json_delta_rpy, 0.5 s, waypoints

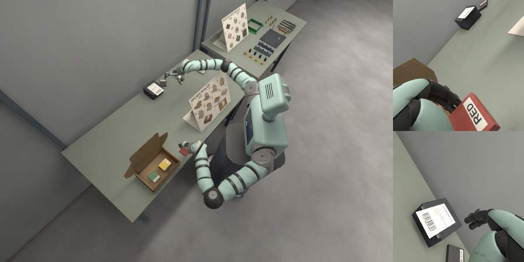R 593 -425 979, 0 0 -100, 95 -30 0, 81, tips 13 -23 96, 17 103 96, 3 103 97. L 447 84 915, 0 0 -100, -83 56 0, 50, tips 13 -5 105, 18 -68 106, 3 -68 105. Base. Camera 473 574 2045, -7 -49 -87, -99 -6 11

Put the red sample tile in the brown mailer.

{"right": {"position": {"x": -0.3, "y": 0.8, "z": 0.5}, "rotation": {"roll": -0.1, "pitch": 0.0, "yaw": 0.0}, "thumb": {"thumb_x": 0.1, "thumb_y": -0.7, "thumb_z": -0.5}, "index": {"index_x": 0.0, "index_y": -0.6, "index_z": 0.8}}, "left": {"position": {"x": -0.3, "y": 0.7, "z": 0.5}, "rotation": {"roll": -0.2, "pitch": -0.1, "yaw": -0.5}, "grip": 0.45, "thumb": {"thumb_x": -0.1, "thumb_y": -14.2, "thumb_z": -0.9}, "index": {"index_x": 0.3, "index_y": 7.7, "index_z": -1.3}, "middle": {"middle_x": -0.6, "middle_y": 5.7, "middle_z": -1.0}}, "base": {"forward": -15.7, "left": -91.3, "turn_left": -4.1}}
